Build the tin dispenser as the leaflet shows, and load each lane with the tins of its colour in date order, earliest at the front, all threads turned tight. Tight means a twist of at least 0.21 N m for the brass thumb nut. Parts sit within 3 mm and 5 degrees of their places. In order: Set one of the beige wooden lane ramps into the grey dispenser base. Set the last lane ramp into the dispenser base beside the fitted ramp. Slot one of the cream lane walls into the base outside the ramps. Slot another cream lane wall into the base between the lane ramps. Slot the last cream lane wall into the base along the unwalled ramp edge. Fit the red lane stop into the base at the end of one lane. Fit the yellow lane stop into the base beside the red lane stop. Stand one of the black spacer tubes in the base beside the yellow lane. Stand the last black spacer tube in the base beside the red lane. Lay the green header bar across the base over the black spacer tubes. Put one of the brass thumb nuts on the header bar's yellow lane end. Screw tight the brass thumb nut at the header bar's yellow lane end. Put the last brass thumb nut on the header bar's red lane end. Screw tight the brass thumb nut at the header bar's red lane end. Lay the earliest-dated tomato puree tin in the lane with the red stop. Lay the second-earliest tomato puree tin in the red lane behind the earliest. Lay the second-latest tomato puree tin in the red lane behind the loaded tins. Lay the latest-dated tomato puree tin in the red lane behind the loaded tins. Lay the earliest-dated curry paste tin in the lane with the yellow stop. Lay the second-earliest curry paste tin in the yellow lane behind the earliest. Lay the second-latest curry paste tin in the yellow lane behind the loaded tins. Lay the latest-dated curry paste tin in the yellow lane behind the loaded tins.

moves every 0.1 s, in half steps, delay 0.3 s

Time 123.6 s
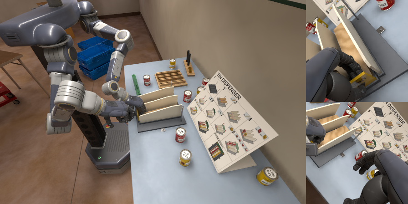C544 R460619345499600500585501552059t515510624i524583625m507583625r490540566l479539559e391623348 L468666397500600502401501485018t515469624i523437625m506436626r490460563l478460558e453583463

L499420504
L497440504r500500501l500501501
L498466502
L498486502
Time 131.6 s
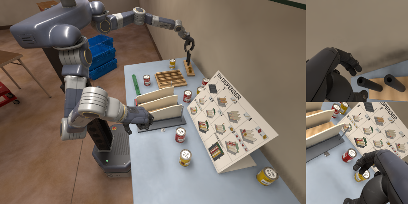C544 R480619337499600500585501552059t515510624i524583625m507583625r490540566l479539559e411622340 L566649562499600500410499456035t515478624i523427625m506428625r490460566l478461560e467576550

Lt500496500i500505500m500505500
Lt500496500i500505500m500505500
Lt500495500i500505500m500505500
Li500505500m500505500
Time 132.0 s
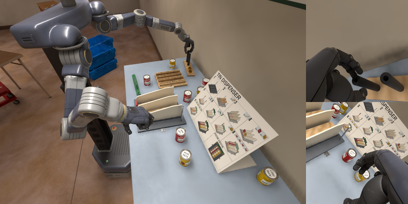C544 R480619337499600500585501552059t515510624i524583625m507583625r490540566l479539559e411622340 L566652562499600500410499456025t515474624i523434625m506434625r490460566l478461560e467578550

Lt500496500i500505500m500505500
Lt500500499i500505500m500505500
Lt500496499i500502499m500501499
Lt501490497i499503498m500503498r500499498l501500498
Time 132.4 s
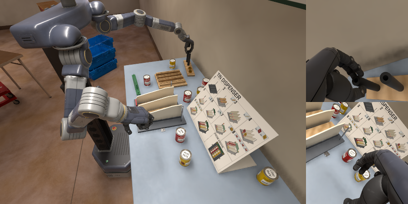C544 R480619337499600500585501552059t515510624i524583625m507583625r490540566l479539559e411622340 L566652562499600500410499456015t515469625i523439626m506440625r490460566l478461560e467577550

Lt502483495i499504498m499505497r500500497
Lt501483495i499506498m499507497l501499497
L498494500i499507498r500500497
L498474500t501486496r500500497l501499497
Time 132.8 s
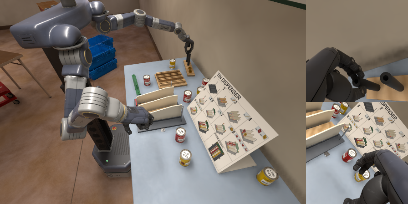C544 R480619337499600500585501552059t515510624i524583625m507583625r490540566l479539559e411622340 L566652562499600500410499456013t515468624i523441625m507441625r490460565l479461559e467578550

L498450500e495468505
L496424501500504498500r500500497l500500498e492456513
L496406497500506500500l500500498e488452510
L493398491500508500500e492450509
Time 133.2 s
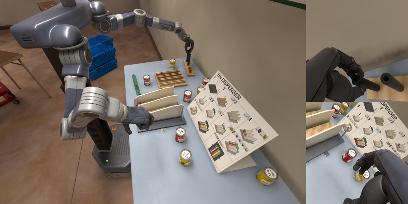C544 R480619337499600500585501552059t515510624i524583625m507583625r490540566l479539559e411623340 L566648562499600500410499456011t516467624i524441625m506441625r490460561l479460556e466574551

L492400476500510500500i499508497r500499497l500499498e491450507
L489410458500512500500e489452504
L484426436500512500500e492454501
L480452417500512500500t500486496r500499499l500499499e492462499
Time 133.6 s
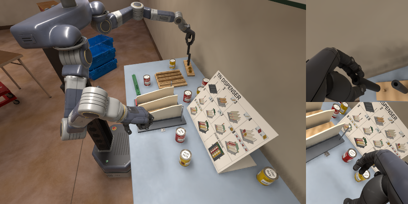C544 R480619337499600500585501552059t515510624i524583625m507583625r490540566l479539559e411623340 L566628560500600500408500460011t516466624i524441625m506441625r490460559l479460553e463562554

L476474405498510502500e496480497
L476490401498510502500e503498496
L477498399500510500500r499499499e508494491
L477500399500508500500e513492486
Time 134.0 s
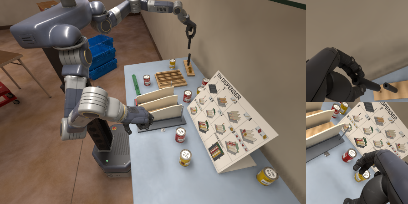C544 R480619337499600500585501552059t515510624i524583625m507583625r490540566l479539559e411623340 L563614545500600501405500469011t515467624i524441625m506441625r490459557l478459552e460554554

L474500400500508500500e521512485
L477500399500510500500e523512482
L477502399500510500500e527498472
L475500398498508500500e528494468
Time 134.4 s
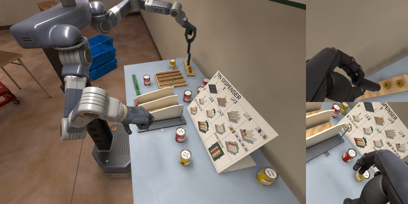C544 R480619337499600500585501552059t515510624i524583625m507583625r490540566l479539559e411622340 L558613522500600501403500475010t515467624i524442625m506441625r490458556l478458551e463554552

L474500400498508502500e530496465
L476500401500510502500e533496459
L476502401500510500500e534496453
L474502400500510500500e533498451
